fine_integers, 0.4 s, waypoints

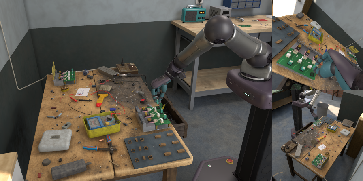R 479 -165 96, 4 0 -100, 100 -8 4, 0, tips 16 38 124, 17 57 126, 6 45 62, -10 43 56, -22 42 51. Base. Camera 860 867 714, -22 -86 -46, -97 25 -1
47889,-16489,9560,22930,21058,496,0,1566,3814,12441,1653,5737,12556,645,4514,6231,-1048,4250,5558,-2209,4203,5065,0,0,0

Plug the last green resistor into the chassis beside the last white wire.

46669,-18411,7025,22949,20996,605,19,1711,4815,12132,1714,4826,12212,643,4513,6216,-1070,4276,5529,-2138,4118,5122,-2,3,0
